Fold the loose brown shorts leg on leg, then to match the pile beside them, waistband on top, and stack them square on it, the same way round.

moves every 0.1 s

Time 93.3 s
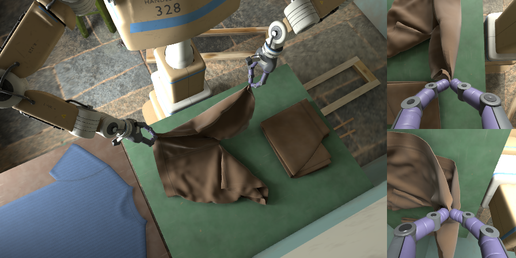C571 R465734327549586515459508591000t500488645i500504646e386643328 L558714372480596481457508590000t500505647i500489648e615646413

R496506507502500500500 L496512510502502498500e500497496
R495510509503500500500 L495518513502503498500e499498496
R494512510503499500500 L495522516502505498500t500483491i500527486e498499497
R494513511503499499500 L495525516502506498500t500485492i500525487e497503497
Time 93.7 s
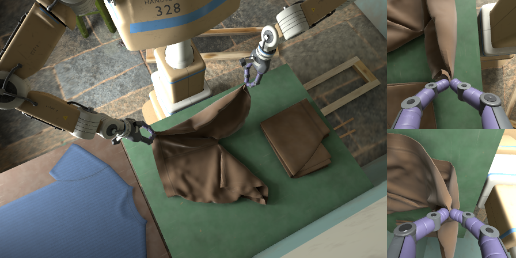C571 R463739330549585519458504591000t500488645i500504646e386645329 L556723377482597486462507592000t500505647i500489648e614646411

R494513510503499499500 L495525515502505498500t500482491i500528485e496510499
R495513510 L496527515502506499500t500480489i500532482e495514502
R496512509502500499500 L496527514502506499500t500477487i500535479e495517504
R495512509502500499500 L497527513501506498500t500475485i500538476
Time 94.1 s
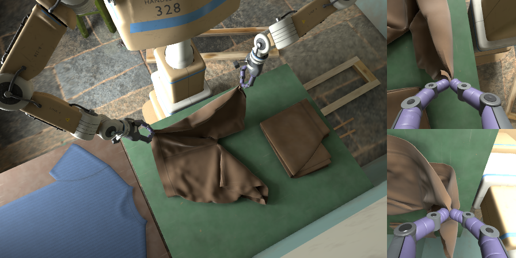C571 R461746334550584523457501590000t500488645i500504646e387648330 L554735383484598490471505596000t500505647i500489648e612651411

R495512508502500499500 L497527511500507499500t500473483i500541473
R495512508502500499500 L498527509500507499500
R497511507501500498500 L499528508500507499500
R497511506501499498500 L500528507499508499500
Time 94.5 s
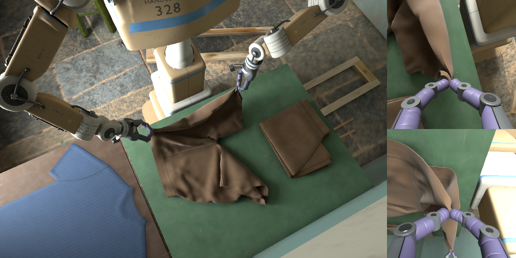C571 R459751337552582525457500590000t500488645i500504646e387651331 L553748386485599493482505598000t500505647i500489648e609659414

R497511505501500498500 L500528506498508500500
R497511505501500498500 L500528505498508500500
R497511505501500498500 L500529505498509499500
R498510504500500498500 L500529504498509499500
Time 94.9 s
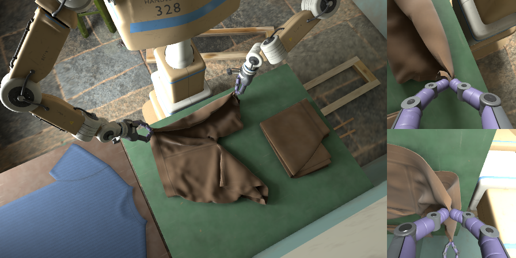C571 R458757338554580527457499590000t500488645i500504646e388655332 L553762388485599493495507600000t500505647i500489648e607666418

R497511504500500498500 L500530503498510500500
R498510504501500498500 L500528504498510500500
R499509504501500498500 L500527503498509499500
R500508503 L501523503498508499500
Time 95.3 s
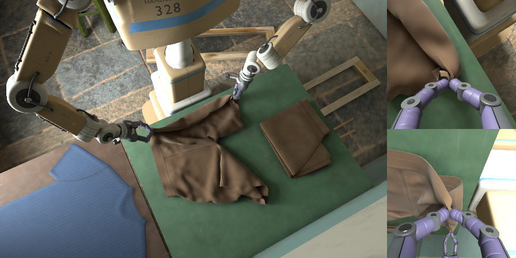C571 R457762340557578528456500590000t500488645i500504646e390658333 L553774389485599493509509599000t500505647i500489648e602671419

R499506502500501499500 L501518502498507500500
R500503501500501499500 L500512502499505500500t500475485i500538476
R500501501 L500507501t500481490i500530484
L500502501499501500500t500486493i500523489
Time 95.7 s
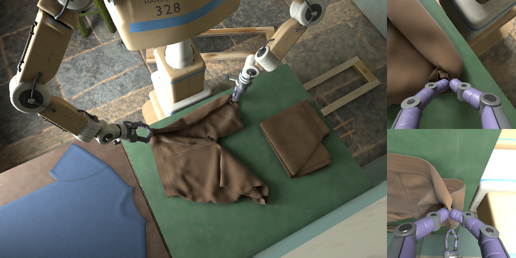C571 R457764340558577527457500590000t500488645i500504646e390660334 L553780389484598492515510598000t500505647i500489648e600674419

L500500501
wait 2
Lt500486493i500522489
Lt500494496i500514493
Lt500510499i500497497
Lt500520499i500486498
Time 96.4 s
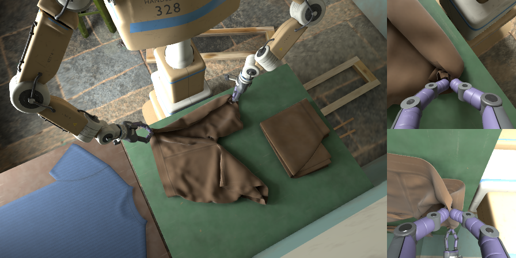C571 R457764340558577527457500590000t500488645i500504646e390660334 L553780389484598492515510598001t500507646i500490647e600674419

Lt500521500i500482499
Li500485501
Lt500505500
hold
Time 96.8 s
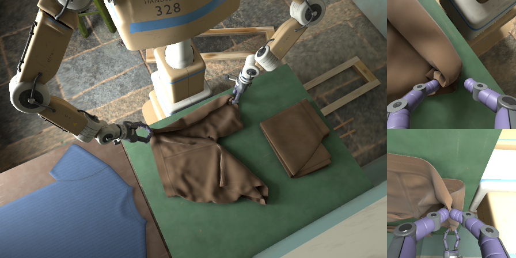C571 R457764340558577527457500590000t500488645i500504646e390660334 L553780389484598492515510598037t500527646i500473647e600674419

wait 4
L501498501
L501496501500501500500
L501494501500503500500
L501491500499505499500
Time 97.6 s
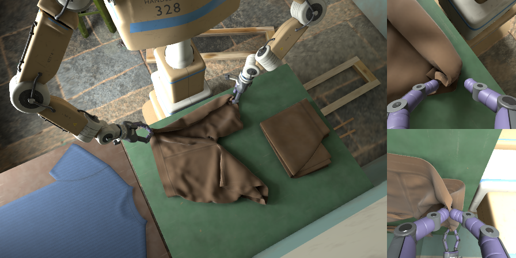C571 R457764340558577527457500590000t500488645i500504646e390660334 L553778389484598492518510598037t500527646i500473647e600673419

L501488500499506499500
L502486501499507499500
L503483500499509500500e508488494
L502481499498511500500e508486493
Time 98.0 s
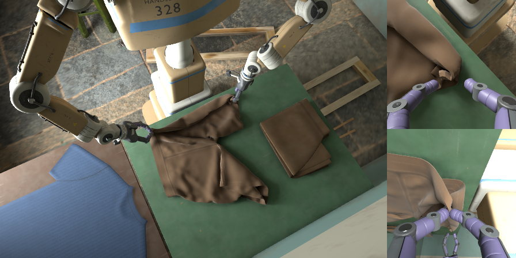C571 R457764340558577527457500590000t500488645i500504646e390660334 L554773388484598492528512595037t500527646i500473647e603670417

L503478499498512499500
L503475499498513499500
L503473498498516499500
L504472497498517498500
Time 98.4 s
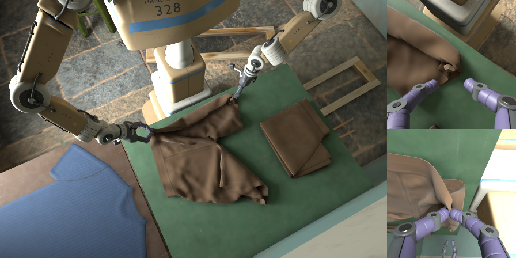C571 R457764340558577527457500590000t500488645i500504646e390660334 L555762387484598492548515587037t500527646i500473647e607663415

L504473497498517498500
L503473496497518499500
L502474495497518499500
L503474495497518499500e505478489
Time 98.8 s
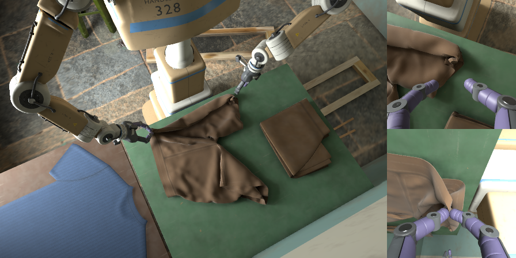C571 R457764340558577527457500590000t500488645i500504646e390660334 L557751385484598492569517570037t500527646i500473647e611655413

L503474495497518498500e504479489
L503474494497518498500
L503474494497518499500
L503474494497518499500
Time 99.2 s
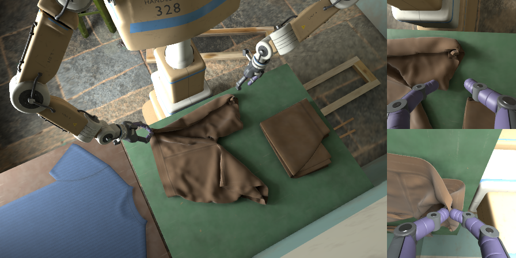C571 R457764340558577527457500590000t500488645i500504646e390660334 L558741382484598492584518551037t500527646i500473647e613647410

L503475493497518498500
L503475493496517498500
L503475493496517498500
L504475492496518498500
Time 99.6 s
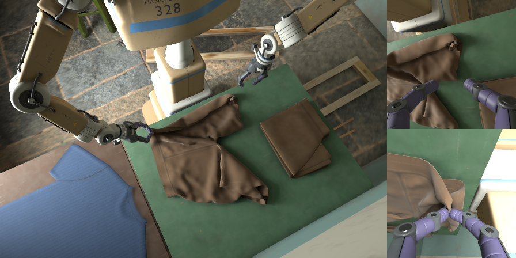C571 R457764340558577527457500590000t500488645i500504646e390660334 L559729379485598490596517523037t500527646i500473647e614639408

L504475491496518498500
L503476492496518498500
L503476492495518498500
L503476491495518498500e501481499
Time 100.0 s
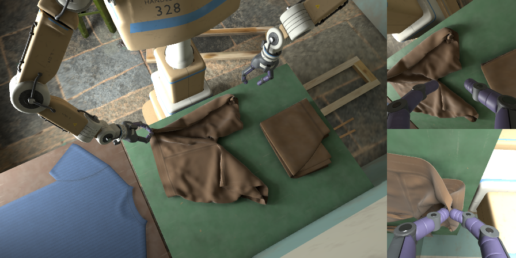C571 R457764340558577527457500590000t500488645i500504646e390660334 L561719374485598487599515494037t500527646i500473647e615631407

L504476491495517498500e501480500
L504477491495517497500
L503478490495517497500
L503477489495518497500
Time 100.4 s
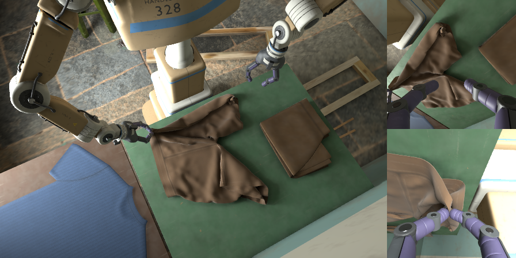C571 R457764340558577527457500590000t500488645i500504646e390660334 L562709369485598484594509467037t500527646i500473647e615623407

L504477490495518497500
L504478490495517497500
L503478489494517497500
L503479488494517497500
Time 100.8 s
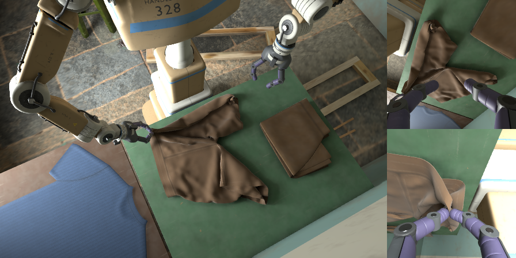C571 R457764340558577527457500590000t500488645i500504646e390660334 L564700365484597481584503446037t500527646i500473647e616617408

L504479488494517496500
L504480488494517496500
L503480487494517496500
L503480487494517495500
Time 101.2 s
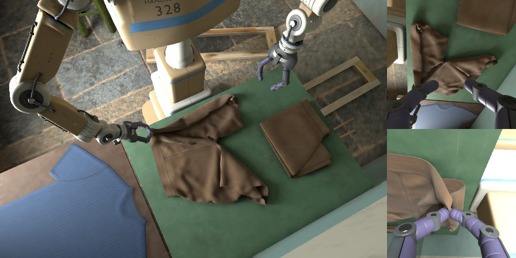C571 R457764340558577527457500590000t500488645i500504646e390660334 L565692359484596476567493426037t500527646i500473647e615612409

L503481487493517495500e497487500
L503481486493516495500
L504482486493516495500
L504482486493517495500
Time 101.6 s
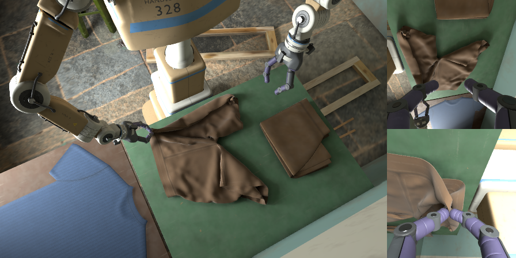C571 R457764340558577527457500590000t500488645i500504646e390660334 L567683351485594470542479412037t500527646i500473647e614607409

L504482485493517495500
L503483485493516494500
L503484486493515494500
L503485485493515494500
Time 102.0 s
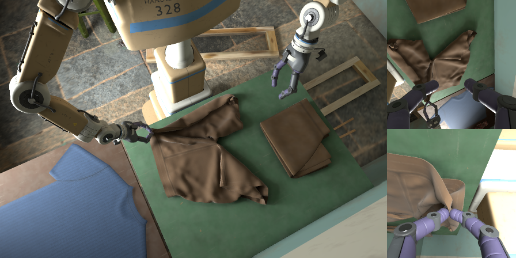C571 R457764340558577527457500590000t500488645i500504646e390660334 L568677344484593465520469407037t500527646i500473647e613604409

L503486486493514494500
L503488487494513494500
L502490489495511495500
L502491490495510496500
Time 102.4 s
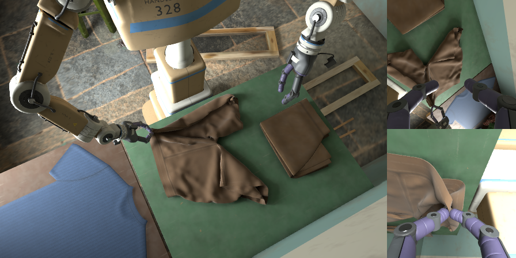C571 R457764340558577527457500590000t500488645i500504646e390660334 L569671337485590460497459409037t500527646i500473647e612602408

L502492492495508496500
L502493493496507497500
L501494495497505498500
L501495497498504498500
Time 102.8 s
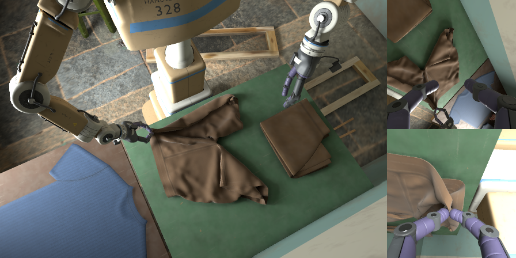C571 R457764340558577527457500590000t500488645i500504646e390660334 L570668333484589456483454413037t500527646i500473647e611601408

L501497498498503498500
hold
L500498501
hold
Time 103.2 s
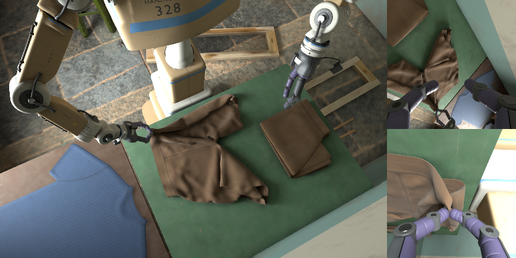C571 R457764340558577527457500590000t500488645i500504646e390660334 L570667332485588455480453414037t500527646i500473647e611601408

hold
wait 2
L500501502
Re501501498 L500502502e500505499
Re499502498 L501504502e500508499
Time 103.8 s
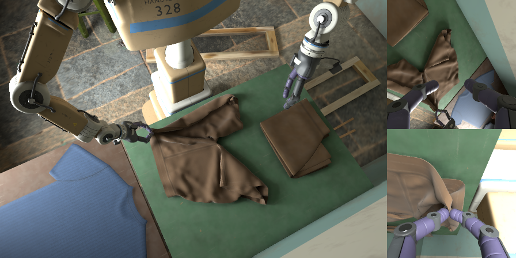C571 R457764340558577527457500590000t500488645i500504646e390660334 L570668332485588455480453414037t500527646i500473647e611601408

Re498503498 L501505502e500510498
Re497503498 L500506502e500512498
R500498501e497503498 L500508501e500514498
R500498502501499499500e496504499 L500510501e500515498
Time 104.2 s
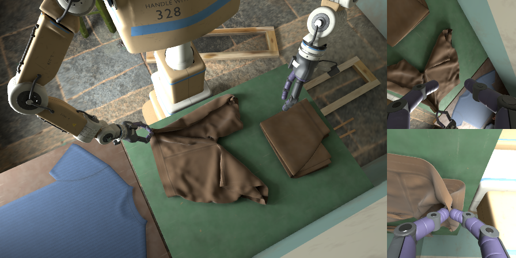C571 R457764340558577527457500590000t500488645i500504646e388661333 L570672332485588455480453414037t500527646i500473647e611606407

Re495505499 L500510502e500516498
R500498501500500500500e494505499 L500512502e500518498
Re494505499 L500514502e500518498
Re494505500 L500514502e500519498
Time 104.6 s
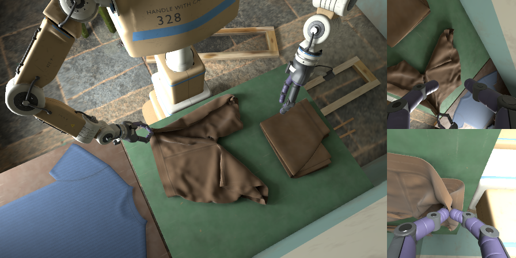C571 R457763340558577528457500590000t500488645i500504646e385663333 L570677331485588455480453414037t500527646i500473647e611614407

R501498501e494507500 L500516502e500521498
Re493507500 L501517502e500522498
Re493508500 L500518502e500523498
Re493509501 L500519501e500524498
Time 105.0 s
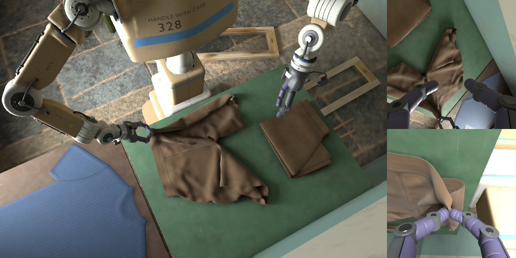C571 R457763340558577528457500590000t500488645i500504646e382666334 L570685332485588455480453414037t500527646i500473647e612623406

Re493509501 L500519501e500523498
Re493509501 L501520502e500525498
Re493510502 L501520502e500525498
Re493510502 L500522502e500526498
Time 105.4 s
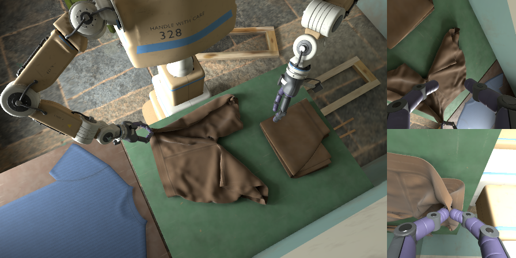C571 R457763340558577528457500590000t500488645i500504646e378670335 L570695332485588455480453414037t500527646i500473647e612633406

Re494511502 L500522502e500526498
Re494511503 L500522502e500526498
Re494511503 L500522501e500525498
Re495512503 L500522501e500526498
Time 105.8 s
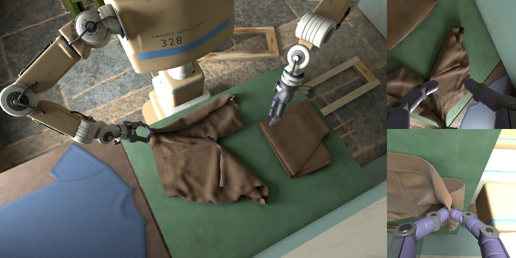C571 R457763340558577528457500590000t500488645i500504646e375675337 L570705332485588455480453414037t500527646i500473647e612645406

Re495512503 L501521502e500525498
Re495513503 L501521502e501525498
Re496512503 L500519502e500523498
Re496512502 L500518502e500522498
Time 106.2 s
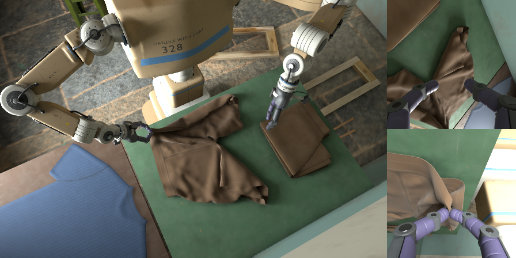C571 R457763340558577528457500590000t500488645i500504646e372680339 L570715332485588455480453414037t500527646i500473647e613655405

Re496513503 L500519502e500523498
Re496514503 L500520501e500524498
Re497514503 L500518501e500523498
Re497514503 L501519502e500523498
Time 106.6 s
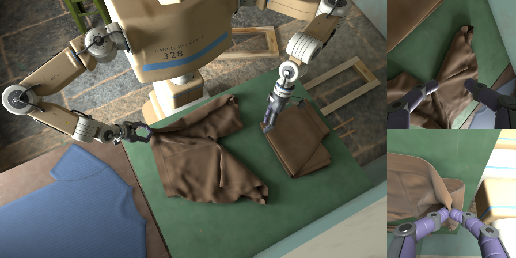C571 R457763340558577528457500590000t500488645i500504646e370685341 L570724332485588455480453414037t500527646i500473647e613665405

Re498513502 L501517502e500521498
Re498513502 L500515501e500520498
Re498514502 L500515501e500520498
Re498515502 L500514501e500519498
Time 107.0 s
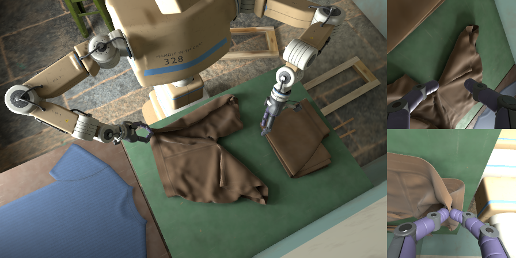C571 R457763340558577528457500590000t500488645i500504646e369691342 L570731332485588455480453414037t500527646i500473647e613674404

Re499514501 L500512502e500518498
Re499511500 L500510502e500516498
R500500501e500509500 L501510502e500514498
Re500508499 L501509501e500512498
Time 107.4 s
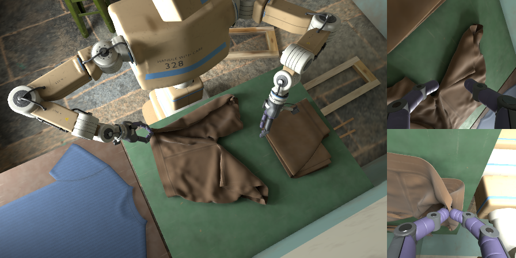C571 R457763340558577528457500590000t500488645i500504646e368696343 L570737332485588455480453414037t500527646i500473647e613681404

Re500507499 L500507501e500510498
Re501506499 L500506502e500509498
R501499502e501504499 L500504502e500508499
Re501503498 L501502501e500506499
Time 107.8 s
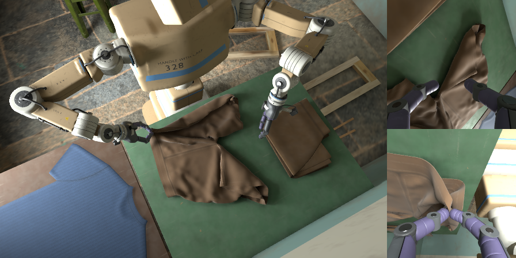C571 R457764340558577528457500590000t500488645i500504646e367698344 L570739332485588455480453414037t500527646i500473647e613685403

L500501501e499504498
hold
R500499501 L500499502
hold
hold
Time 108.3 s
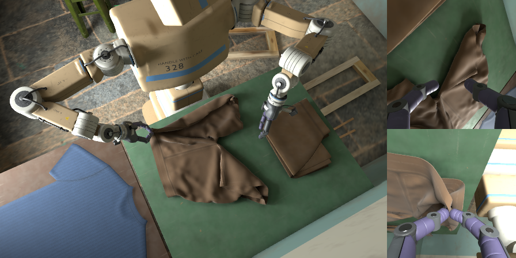C571 R457764340558577528457500590000t500488645i500504646e367699344 L570740332485588455480453414037t500527646i500473647e613685403

L500500501499502499500t500498500i500502500
L498500500499503498500t500497499i500505499e499497499
L496500498498504497500t500489497i500517495e497493498
L494500497497507496500t500496499i500506498e496490498
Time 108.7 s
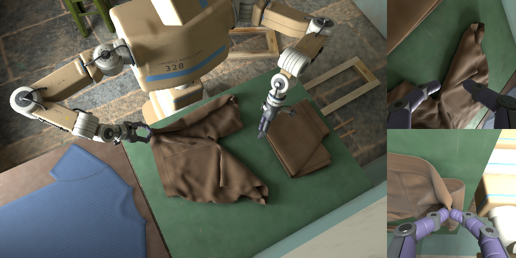C571 R457764340558577528457499590000t500488645i500504646e367699344 L569740331485588455476452415032t500525645i500476646e613684403

L491501495496510494500t500489497i500515495e494489496
L490502494496511493500t500504502i500493503
L488505492495513492500
L487506490494514491500
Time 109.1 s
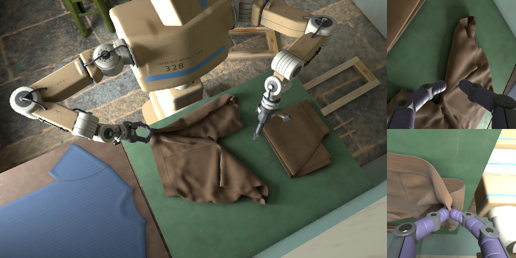C571 R457764340558577528457499590000t500488645i500504646e367699344 L564742327486586452456451425022t500521645i500482645e610681400

L487507489495514490500
L487508489495514490500
L487509488495514490500i500499500
L487509489495513491500
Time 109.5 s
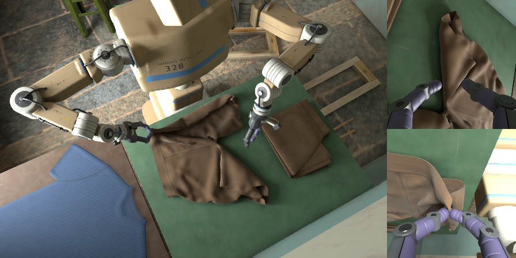C571 R457764340558577528457500590000t500488645i500504646e367699344 L559746322489585448435454440029t500523646i500477647e605682394

L487510488495513491500
L488511488495513491500
L488513487495513491500
L488513487496512491500
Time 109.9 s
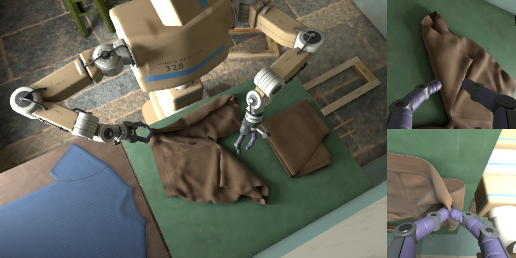C571 R457764340558577528457500590000t500488645i500504646e367699344 L553751315490583445418461458030t500523646i500477647e600685389

L488513487496511491500
L487513487496511491500
L488513487496511491500
L488514486496511491500
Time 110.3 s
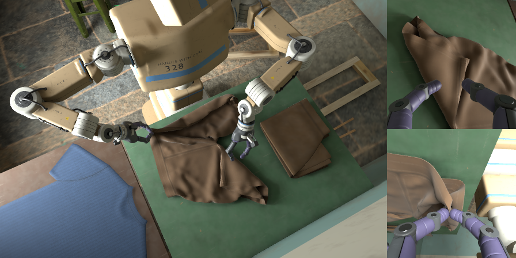C571 R457764340558577528457500590000t500488645i500504646e367699344 L547757309491581442408472474030t500523646i500477647e594688384

L488515485496511491500
L488515486497511492500
L488515486497510492500
L488516486496510492500
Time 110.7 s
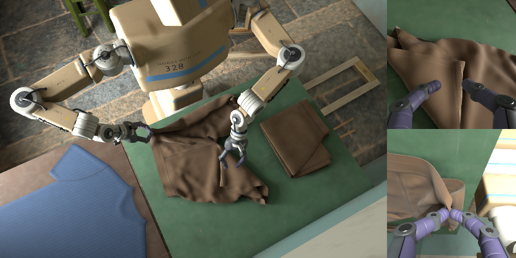C571 R457764340558577528457500590000t500488645i500504646e367699344 L542765302492579440402483491030t500523646i500477647e586692379

L489518485497510492500
L490519484497509493500
L491519485497508494500
L492518487497507495500
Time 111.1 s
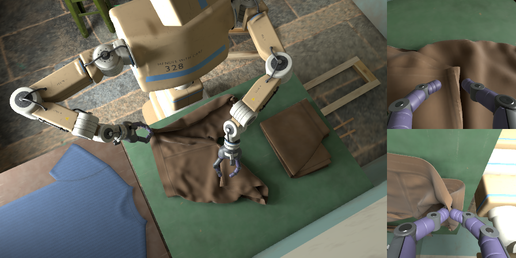C571 R457764340558577528457499590000t500488645i500504646e367699344 L537773294492578438400495505030t500523646i500477647e577697376

L493515489498506496500
L494511492498505497500
L497507496499503498500
L499504498
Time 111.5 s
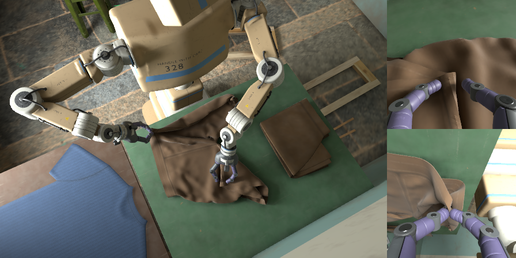C571 R457764340558577528457500590000t500488645i500504646e367699344 L534779290492577437401500513030t500523646i500477647e572701374

hold
L500499501
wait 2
L500499502
L500500502
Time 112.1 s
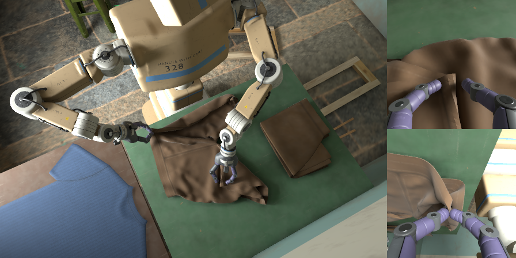C571 R457764340558577528457499590000t500488645i500504646e367699344 L534780289492577437401500513030t500523646i500477647e571702374

L500501502
L501501501
L501500501
L501500502
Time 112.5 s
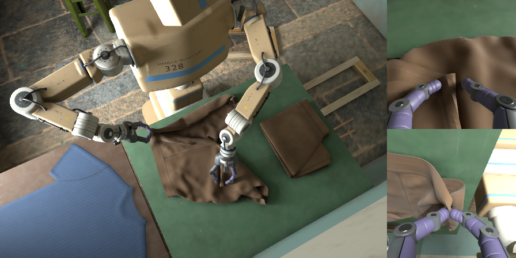C571 R457764340558577528457499590000t500488645i500504646e367699344 L534781289492577437401500513030t500523646i500477647e571703374

L501501502
L501501501
L500500501
L500500502
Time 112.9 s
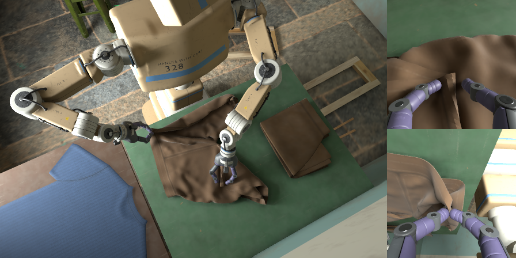C571 R457764340558577528457499590000t500488645i500504646e367699344 L534782289492577437401500513030t500523646i500477647e571703374

L500501502
hold
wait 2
Lt500495500i500505500
hold
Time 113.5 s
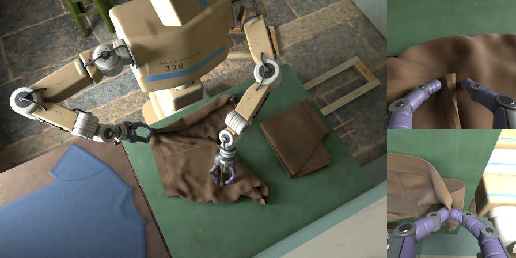C571 R457764340558577528457499590000t500488645i500504646e367699344 L534783289492577437401500513030t500523646i500477647e570704374

Lt500495500i500505500
Lt500495500i500505500
Lt500495500i500505500
Lt500495500i500505500
